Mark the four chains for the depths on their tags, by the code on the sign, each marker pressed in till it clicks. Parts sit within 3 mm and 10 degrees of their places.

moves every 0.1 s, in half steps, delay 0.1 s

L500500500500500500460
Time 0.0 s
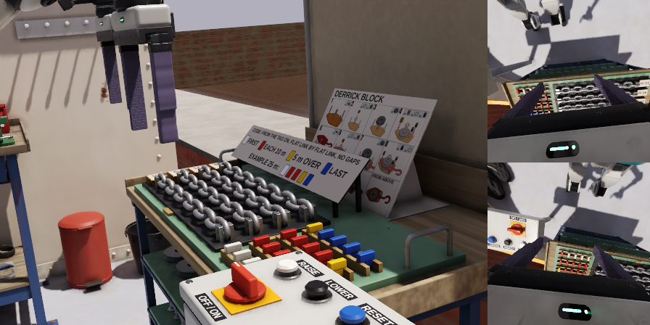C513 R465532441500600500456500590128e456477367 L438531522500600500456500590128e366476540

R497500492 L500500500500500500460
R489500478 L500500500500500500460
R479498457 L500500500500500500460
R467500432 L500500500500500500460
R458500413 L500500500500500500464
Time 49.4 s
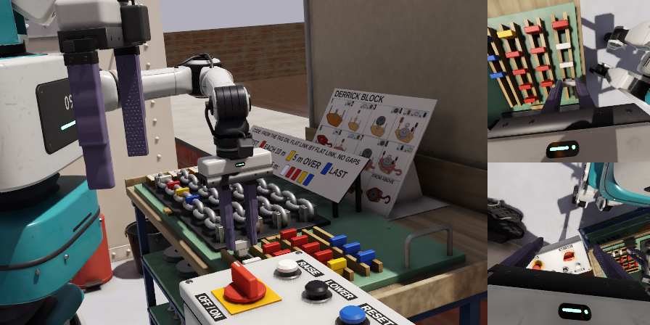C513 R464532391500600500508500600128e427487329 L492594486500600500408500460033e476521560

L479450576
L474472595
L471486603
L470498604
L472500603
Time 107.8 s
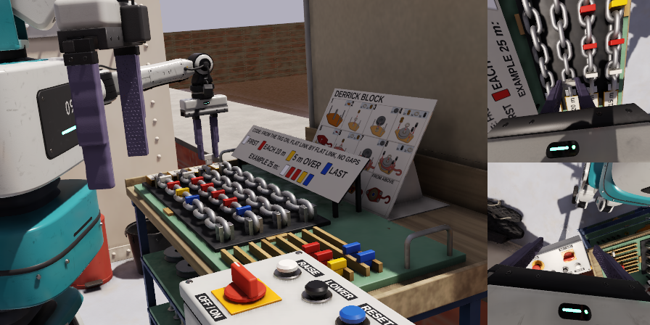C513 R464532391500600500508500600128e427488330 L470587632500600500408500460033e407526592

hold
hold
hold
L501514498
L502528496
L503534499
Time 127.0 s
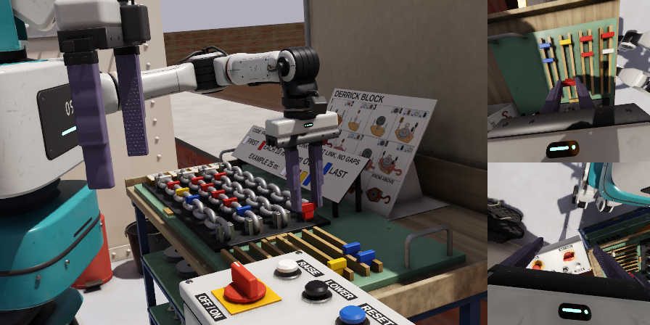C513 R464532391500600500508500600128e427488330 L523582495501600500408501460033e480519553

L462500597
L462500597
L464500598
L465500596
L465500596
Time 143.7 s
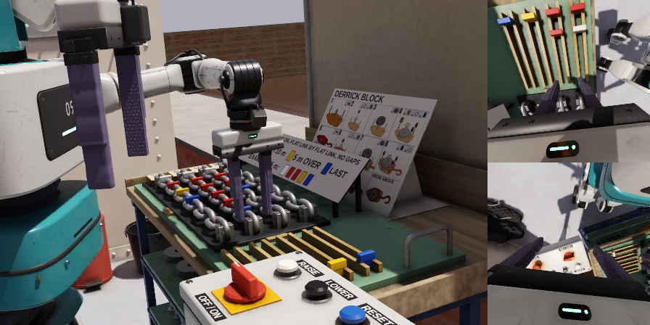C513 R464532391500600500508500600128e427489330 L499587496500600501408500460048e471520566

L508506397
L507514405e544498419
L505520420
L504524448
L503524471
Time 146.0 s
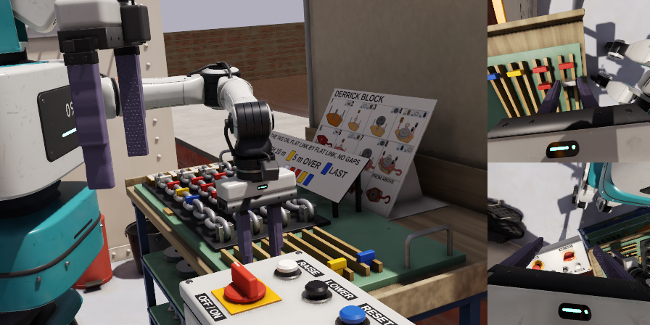C513 R464532391500600500508500600128e427489330 L501602466500600500408500460033e487527539

hold
L500492500
L500476500
L500450504
L500426511
L496422535
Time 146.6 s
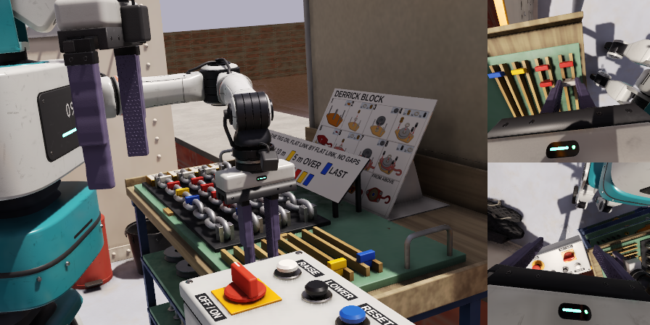C513 R464532391500600500508500600128e427489330 L501596466500600500408500460033e486524540

L491438568
L490462593
L491484606
L489496610e436500591
L489500610e431504582
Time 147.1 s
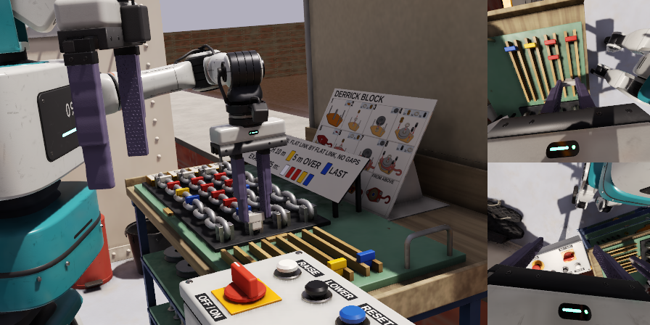C513 R464532391500600500508500600128e427489330 L499582486501600500408500460033e477518558

L490500608e425506577
L490502608e422508567
L490500608
L489500610
L489500610
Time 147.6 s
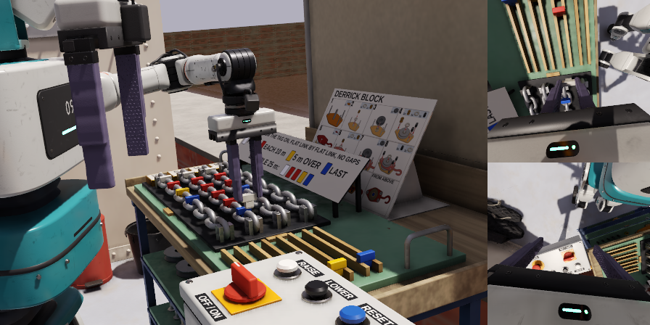C513 R464532391500600500508500600128e427488330 L496582516500600500408500460033e455520579

L490500608
L490500608
L489500610
L489500610
L492500609
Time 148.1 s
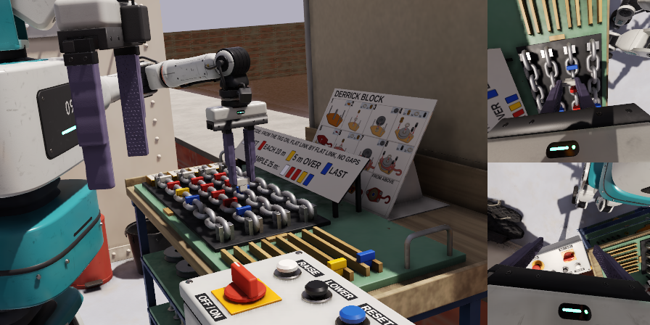C513 R464532391500600500508500600128e427488330 L493582547500600500408500460033e432523590

L492500609
L490500608
L490500608
L489500610e473506502
L489500610e482508501
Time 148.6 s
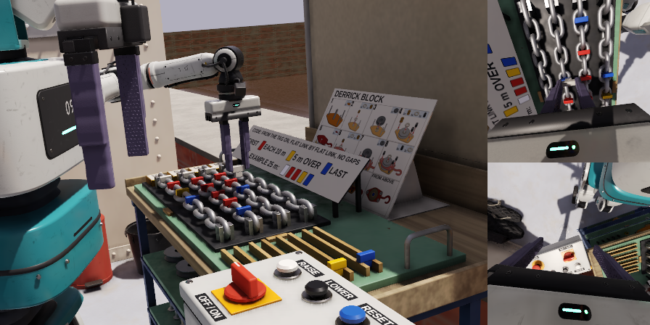C513 R464532391500600500508500600128e427488330 L491582577500600499408500460033e418524592

L490500608e491504501
L492500609e498500499
L490500608e506498500
L490500608e515498500
L492502609
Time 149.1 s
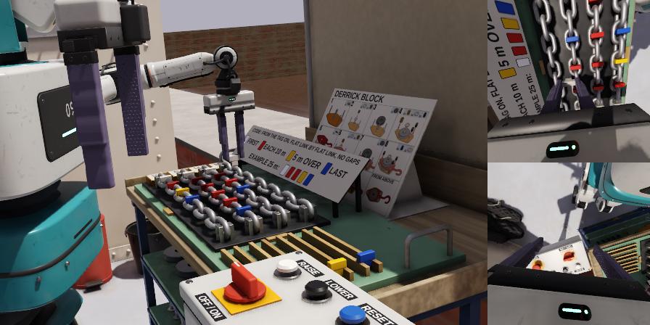C513 R464532391500600500508500600128e427489330 L488582608500600499408500460033e416525592

L493504605
L494510599
L495514580
L497518553
L501518529
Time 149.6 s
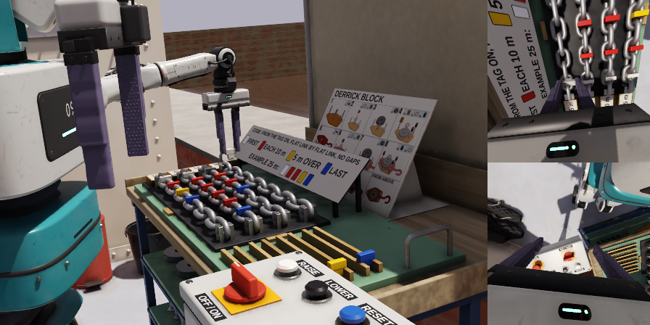C513 R464532391500600500508500600128e427489330 L486584635500600499408500460033e426525591

L504514512
L500510504
hold
hold
hold
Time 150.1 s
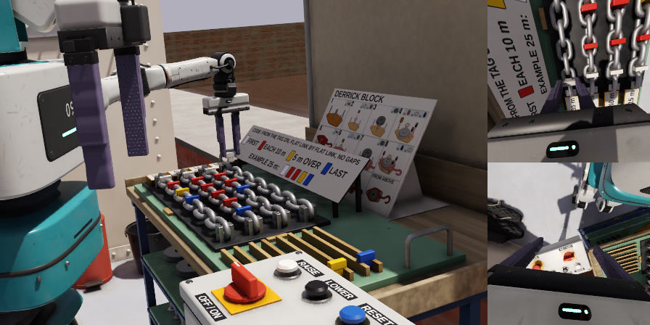C513 R464532391500600500508500600128e427489330 L485587639500600500408500460033e428525591

L503512499
L502526501
L500534500
L500536500
L500538500
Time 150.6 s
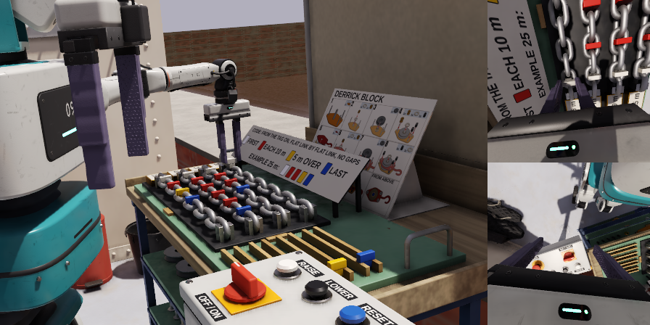C513 R464532391500600500508500600128e427489330 L486593639500600500408500460033e428526591

L500538500
L500534500
L502538501
L502520501
L502500501
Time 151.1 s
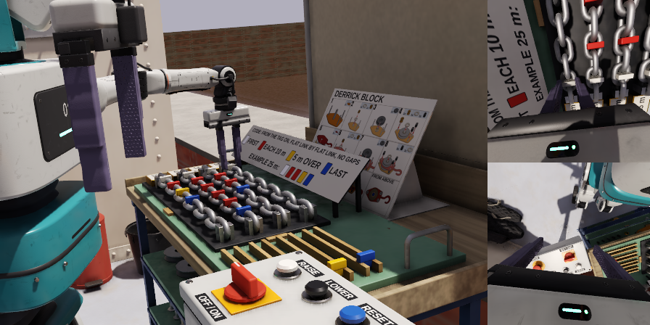C513 R463533390500600500508499600128e427489330 L485596639501600501408501460033e428526590

L502496501
hold
hold
hold
L500500500500500500500
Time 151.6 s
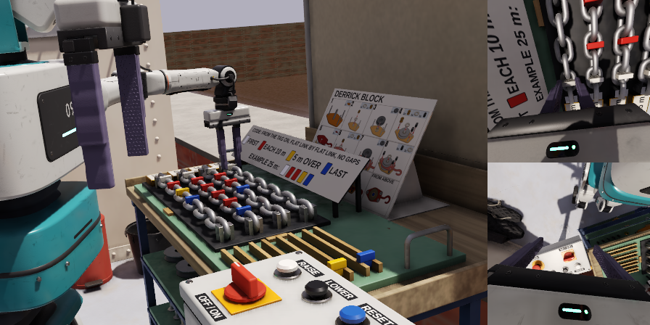C513 R464532391500600500508500600128e427489330 L485596639501600500408501460033e428526591

hold
hold
hold
L500500500500500500515
hold
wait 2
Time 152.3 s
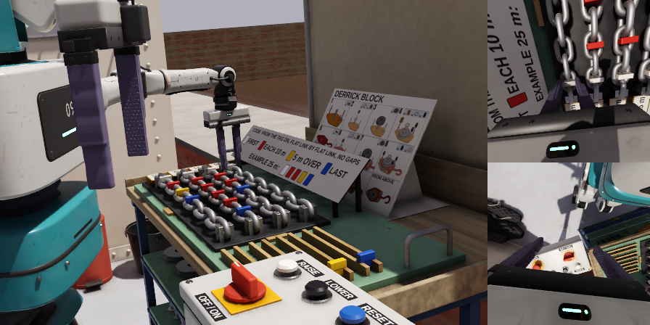C513 R464532391500600500508500600128e427489330 L485596639501600500408501460033e427526591

hold
hold
hold
L501486498499500502500
L502466494
L506458470
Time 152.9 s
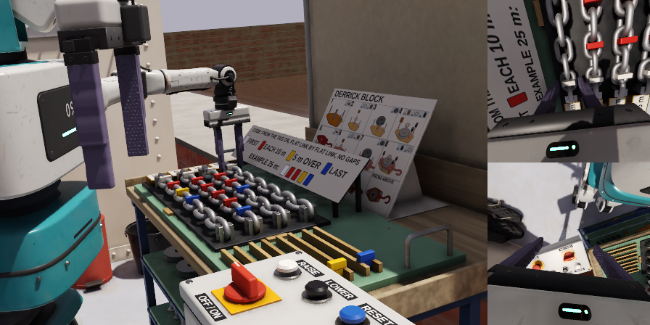C513 R464532391500600500508500600128e427489330 L486595639501600500408501460048e428526591

L513458438
L517470412
L519486397
L519498391
L519500391
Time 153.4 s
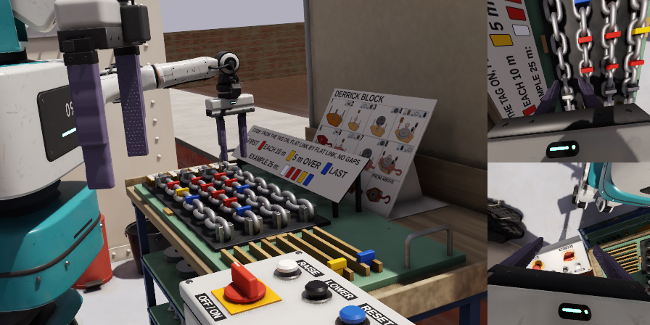C513 R464532391500600500508500600128e427489330 L489586621500600501408501460048e420525592

L520500389
L520502389
L522502390
L522502390
L520502389
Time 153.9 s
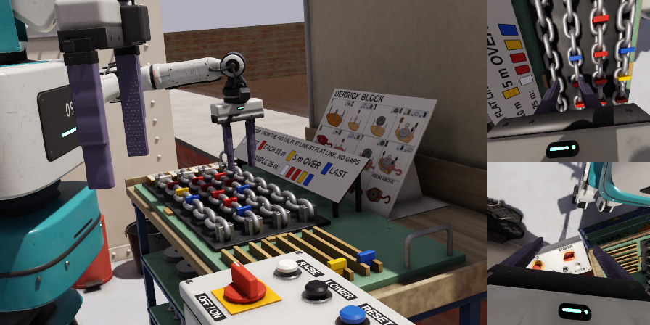C513 R464532391500600500508500600128e427489330 L494586591500600501408501460048e419525592

L519500391
L521500392
L521500392
Re498500499 L519500391e560500486
L519500391
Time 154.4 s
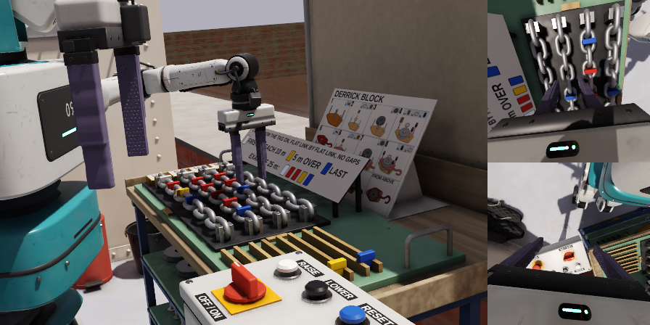C513 R464532391500600500508500600128e427489330 L500586560500600501408501460048e431526590

L521498392
L520502394
L520502394
L521500392
L521500392e580496449
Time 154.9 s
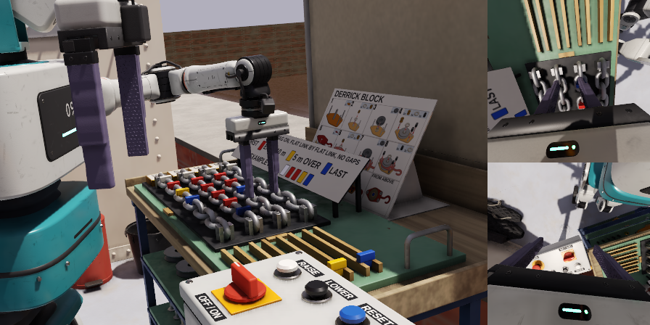C513 R464532391500600500508500600128e427489330 L505586530500600501408500460048e451527582

L519500391
L521498392
L521500392
L520502394
L518504393
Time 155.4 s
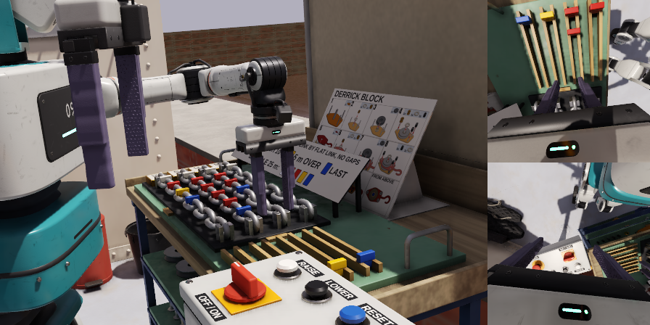C513 R464532391500600500508500600128e427489330 L510586500500600501408500460048e473527564

L519512397
L517520407
L512526434
L509526463
L504522484
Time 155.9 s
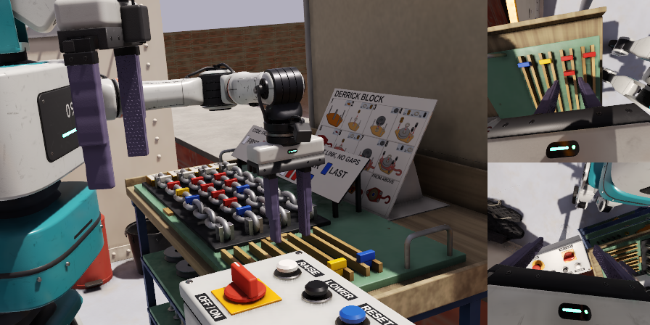C513 R464532391500600500508500600128e427489330 L514590474500600501408500460048e485529543

L500516494
L500508500
L500502500
hold
hold
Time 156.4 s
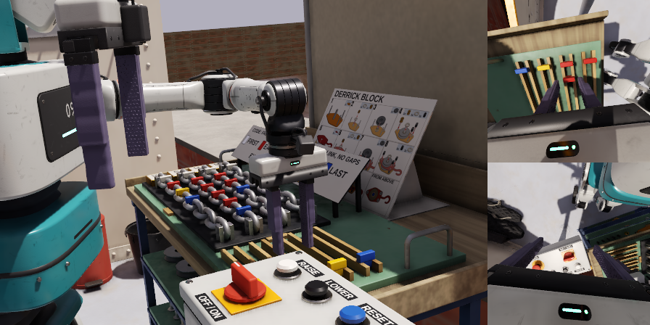C513 R464532391500600500508500600128e427489330 L515594472500600500408500460048e486530541

L500518500
L499536502
L501536503
L502526501
L500514500
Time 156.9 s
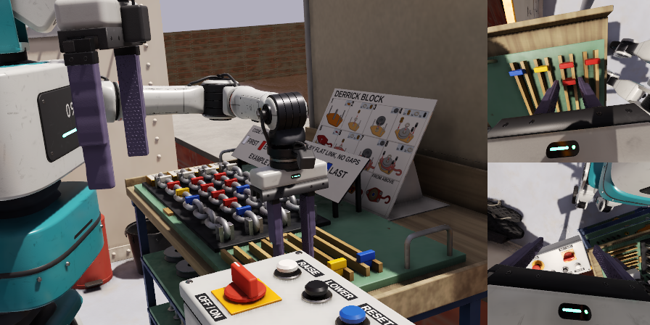C513 R464532391500600500508500600128e427489330 L515600472500600500408500460048e486533541

hold
hold
L500500500500500500460
L500500500500500500460
L500500500500500500460
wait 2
L500500500500500500490
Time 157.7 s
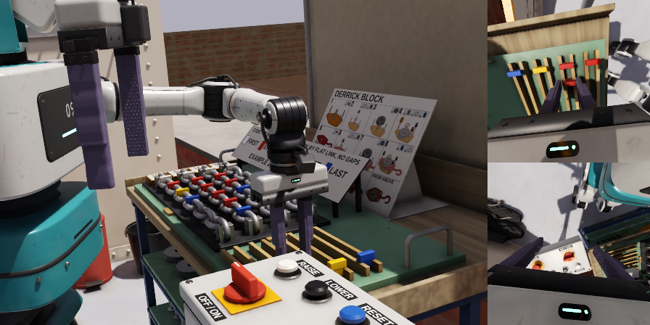C513 R464532391500600500508500600128e427489330 L515602472500600500408500460033e486534541

L500498500500500500490
L500486500500500500490e502484501
L500468500e501478503
L500442504
L498424514
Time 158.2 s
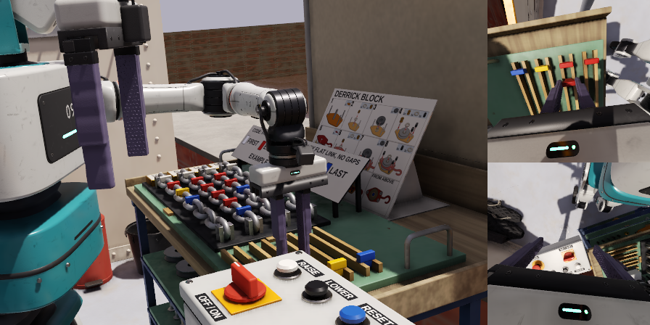C513 R464532391500600500508500600128e427489330 L515597472500600500408500460033e486531541

L493428543
L487444573
L485470593
L485488600
L484498602
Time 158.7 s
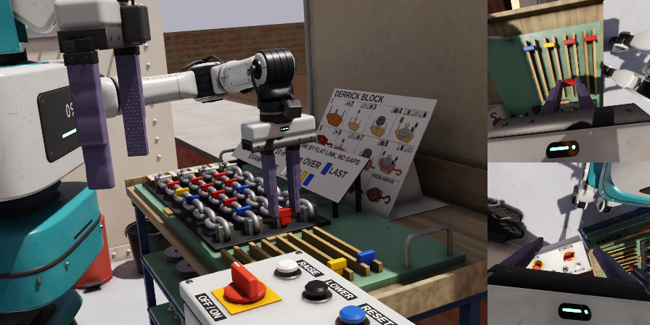C513 R464532391500600500508500600128e427489330 L513582490501600500408501460033e480525554

L483500603
L483500603
L486500602
L486500602
L483500603
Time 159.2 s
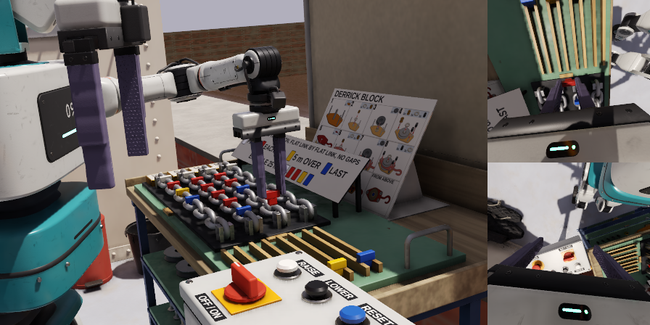C513 R464532391500600500508500600128e427489330 L508582518500600500408500460033e463526574

L483500603
L484502602
L486500602
L485500604
L483500603
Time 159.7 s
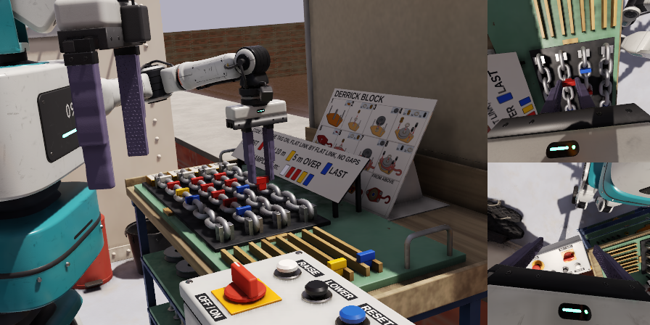C513 R464532391500600500508500600128e427489330 L504582547500600500408500460033e443526586

L484500602
L486500602
L486500602
L484500602
L483500603
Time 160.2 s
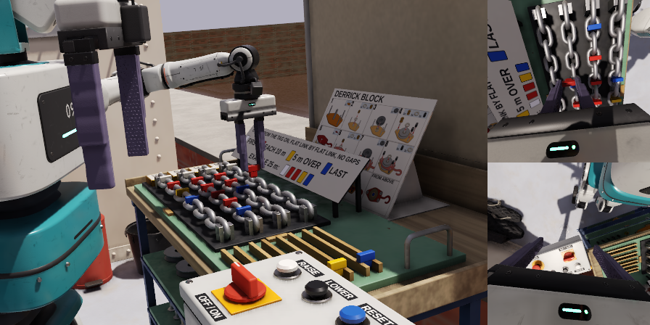C513 R464532391500600500508500600128e427489330 L500582576500600500408500460033e428526591

L485500604
L486500602
L486502602
L484504602
L485508593
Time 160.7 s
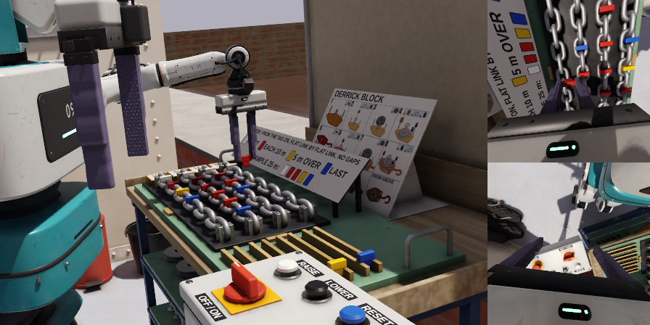C513 R464532391500600500508500600128e427489330 L496582604500600499408500460033e423525591

L488512582
L493516558
L497518533
L498516514
L500512506
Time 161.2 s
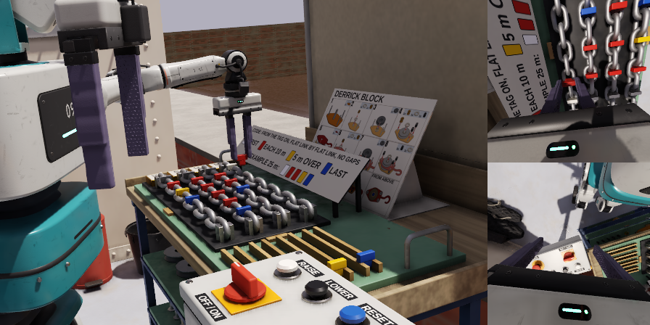C513 R464532391500600500508500600128e427489330 L494586621500600500408500460033e425526591

hold
hold
hold
L499514497
L498528499
L500534500
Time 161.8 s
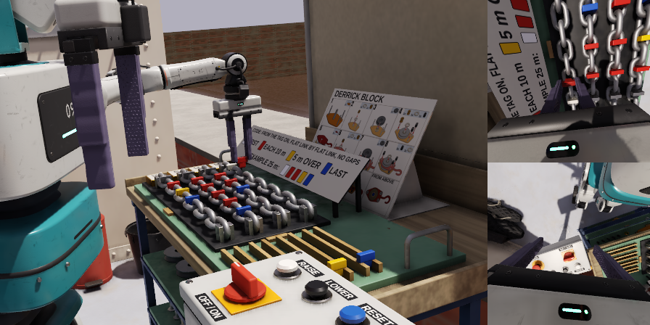C513 R464532391500600500508500600128e427489330 L493588621500600500408500460033e425526591

L500534500
L500536500
L500536500
L500534500
L500538500
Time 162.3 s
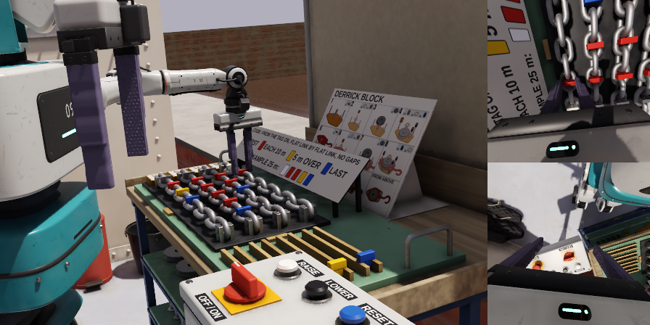C513 R464532391500600500508500600128e427489330 L493596621500600500408501460033e424526591

L500520500
L499500502
L500496500
hold
hold
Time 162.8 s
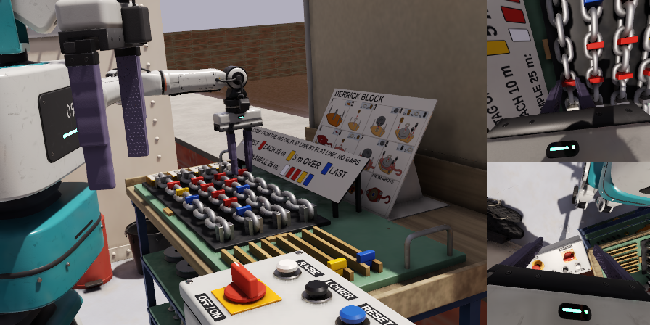C513 R464532391500600500508500600128e427489330 L493596621501600500408501460033e424526591

hold
L500500500500500500500
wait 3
L500500500500500500515
hold
hold
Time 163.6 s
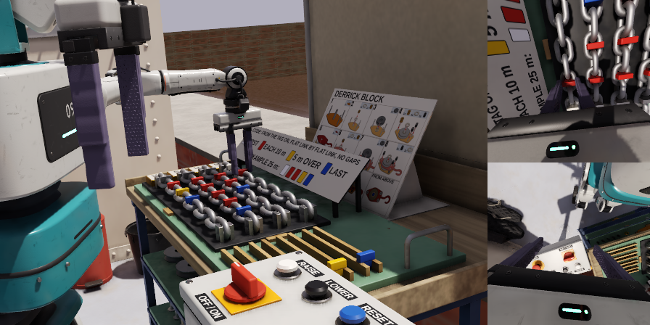C513 R464532391500600500508500600128e427489330 L493596621501600500408501460033e424526591

hold
hold
hold
hold
L501486498499500502500
L502468496
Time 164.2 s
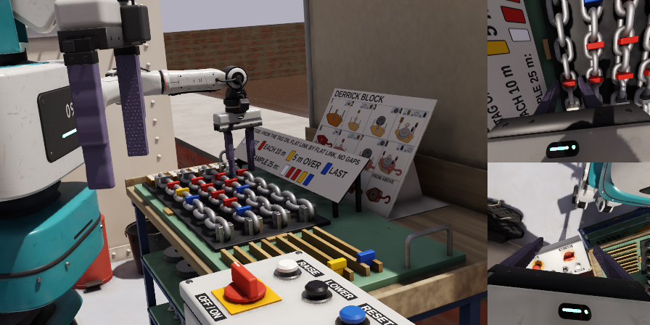C513 R464532391500600500508500600128e427489330 L493596621501600500408501460048e424526591

L505460472
L509458443
L514468419
L516484403
L517496397
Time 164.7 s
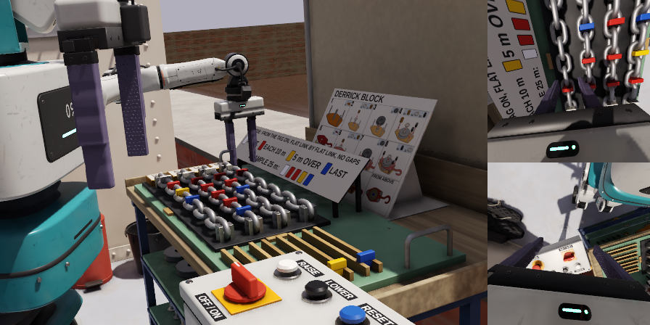C513 R464532391500600500508500600128e427489330 L495587610500600501408500460048e423525591

L517500397
L519502396
L519502396
L518500395
L518500395
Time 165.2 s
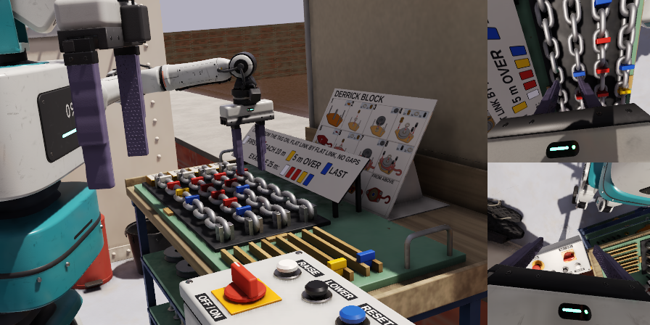C513 R464532391500600500508500600128e427489330 L500586581500600501408500460048e426526591

L518500395
L519500397
L519500397e556506484
L519500396
L519500396
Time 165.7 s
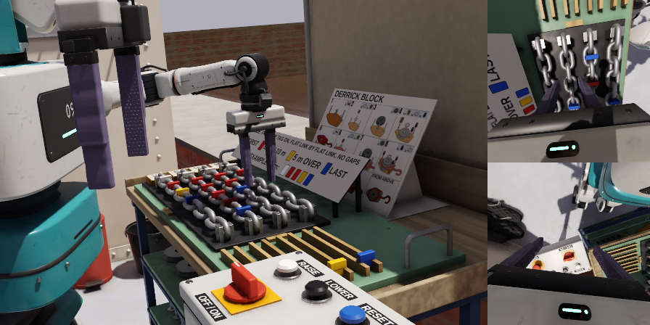C513 R464532391500600500508500600128e427489330 L505586552500600501408500460048e440529587

L517502397
L517500397
L518500395
L518500395
L519500397e566502445
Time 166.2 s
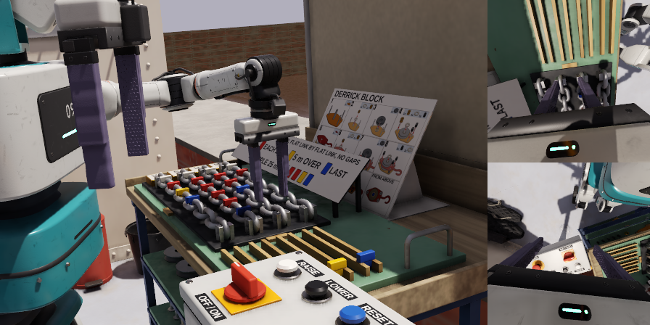C513 R464532391500600500508500600128e427489330 L509586523500600501408500460048e459532577

L519500397e565498438
L518500395
L518500395
L519500397
L519502397
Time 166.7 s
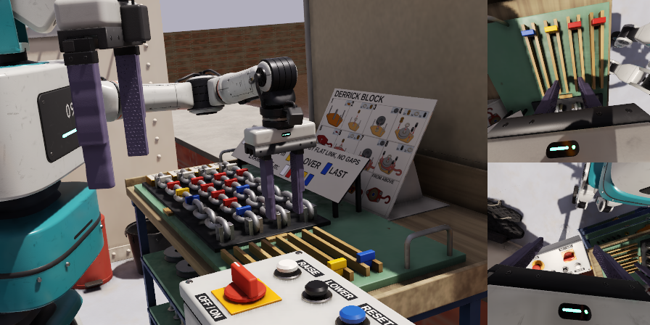C513 R464532391500600500508500600128e427489330 L514586494500600501408500460048e478532557

L519504397
L516512405
L516522416
L510526439
L506526466
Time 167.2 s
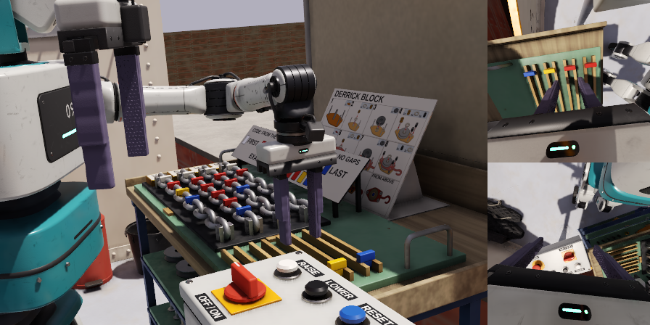C513 R464532391500600500508500600128e427489330 L519589467499600501408500460048e488533534

L504522486
L502516496
hold
L500502500
hold
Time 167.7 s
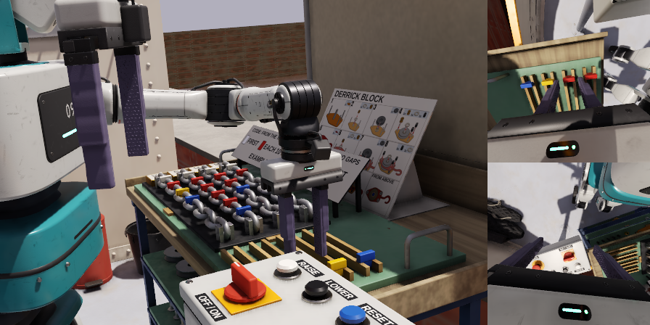C513 R464532391500600500508500600128e427489330 L519594462500600500408500460048e489535530

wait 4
L499500502
hold
hold
hold
L500518500
L499534502
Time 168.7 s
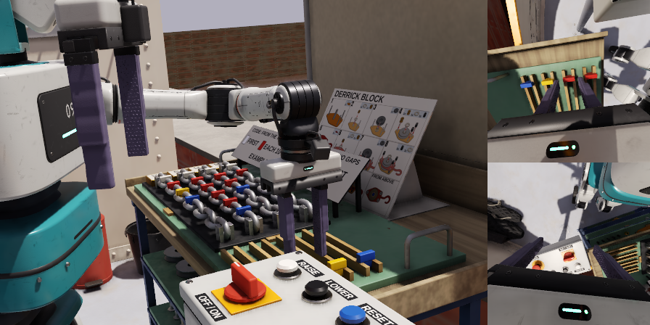C513 R464532391500600500508500600128e427489330 L519594462500600500408500460048e489535530

L499536502
L500526500
L500514500
hold
hold
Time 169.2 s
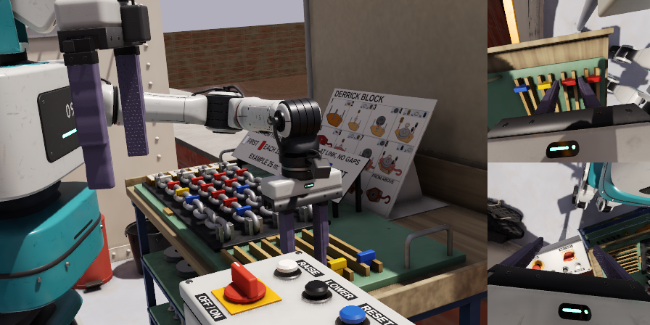C513 R464532391500600500508500600128e427489330 L519601462500600500408500460048e488539530

L500500500500500500460
L500500500500500500460
L500500500500500500460
hold
L500500500500500500460
L500500500500500500490
L500498500500500500490
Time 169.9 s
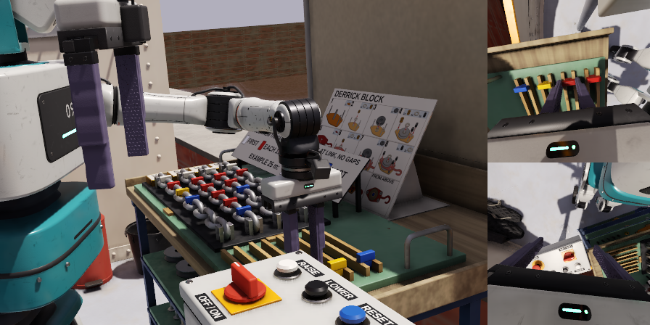C513 R464532391500600500508500600128e427489330 L519602462500600500408500460033e488539530

L500486500500500500490
L500466500
L500440504
L498422514
L492430546
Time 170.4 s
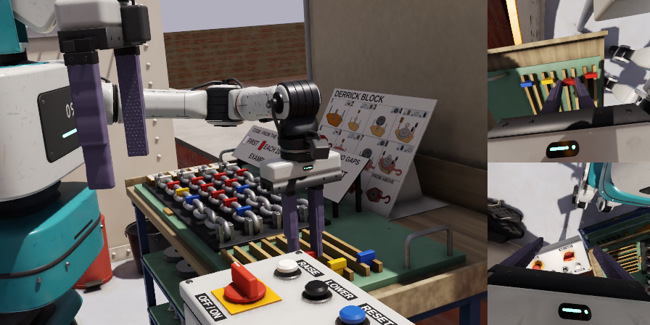C513 R464532391500600500508500600128e427489330 L519592463500600500408500460033e488535531

L489448578
L488470597
L486488602
L483498603
L485500604
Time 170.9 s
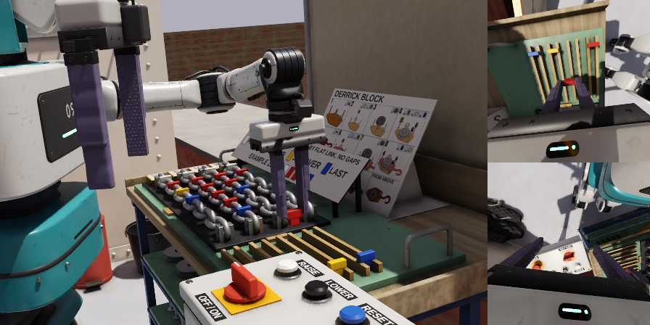C513 R464532391500600500508500600128e427489330 L516582486500600500408500460033e483530549

L486502607
L486502607
L485500604
L485500604
L485500604
